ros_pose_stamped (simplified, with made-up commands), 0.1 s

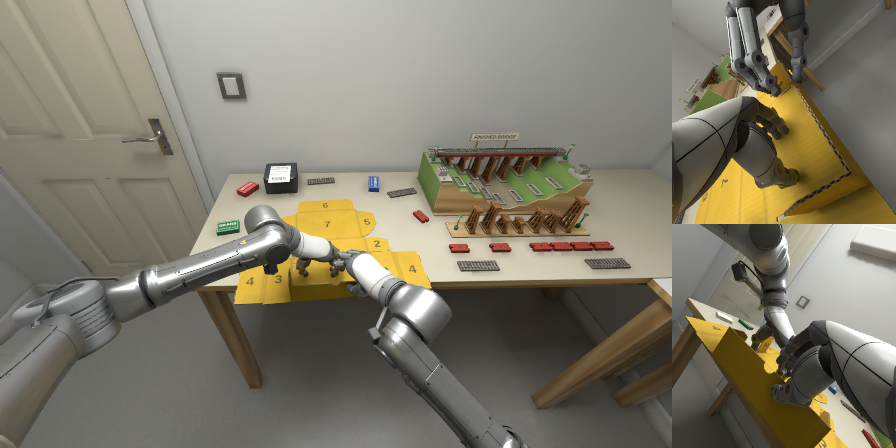R 566 -33 925, 48 33 -81, 67 46 58, 33, tips 14 25 134, 25 74 136, 6 74 135, -11 74 131. L 631 32 869, 17 -1 -99, -12 99 -3, 58, tips 13 -14 134, 26 -88 135, 6 -88 136, -11 -89 131. Base. Camera 137 -2 1480, 75 -2 -66, -2 -100 0
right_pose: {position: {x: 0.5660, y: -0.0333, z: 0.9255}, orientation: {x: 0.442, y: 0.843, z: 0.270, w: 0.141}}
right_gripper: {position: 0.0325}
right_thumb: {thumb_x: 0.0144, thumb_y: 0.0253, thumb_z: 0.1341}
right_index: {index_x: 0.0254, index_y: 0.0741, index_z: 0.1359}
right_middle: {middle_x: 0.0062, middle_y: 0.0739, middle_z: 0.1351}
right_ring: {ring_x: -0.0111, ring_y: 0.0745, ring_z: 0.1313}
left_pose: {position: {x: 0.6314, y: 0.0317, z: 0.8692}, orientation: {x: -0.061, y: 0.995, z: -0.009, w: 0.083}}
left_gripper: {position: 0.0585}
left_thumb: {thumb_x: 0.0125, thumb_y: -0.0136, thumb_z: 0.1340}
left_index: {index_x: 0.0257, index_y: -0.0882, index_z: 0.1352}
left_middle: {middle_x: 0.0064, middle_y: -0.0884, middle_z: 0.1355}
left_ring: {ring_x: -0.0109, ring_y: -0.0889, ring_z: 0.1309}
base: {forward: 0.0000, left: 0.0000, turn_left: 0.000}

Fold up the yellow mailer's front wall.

right_pose: {position: {x: 0.5697, y: -0.0334, z: 0.9247}, orientation: {x: 0.438, y: 0.845, z: 0.272, w: 0.142}}
right_gripper: {position: 0.0162}
right_thumb: {thumb_x: 0.0164, thumb_y: 0.0352, thumb_z: 0.1331}
right_index: {index_x: 0.0249, index_y: 0.0744, index_z: 0.1358}
right_middle: {middle_x: 0.0062, middle_y: 0.0741, middle_z: 0.1351}
right_ring: {ring_x: -0.0111, ring_y: 0.0744, ring_z: 0.1314}
left_pose: {position: {x: 0.6273, y: 0.0336, z: 0.8574}, orientation: {x: -0.058, y: 0.995, z: -0.005, w: 0.078}}
left_gripper: {position: 0.0596}
left_thumb: {thumb_x: 0.0126, thumb_y: -0.0127, thumb_z: 0.1344}
left_index: {index_x: 0.0268, index_y: -0.0888, index_z: 0.1355}
left_middle: {middle_x: 0.0064, middle_y: -0.0885, middle_z: 0.1355}
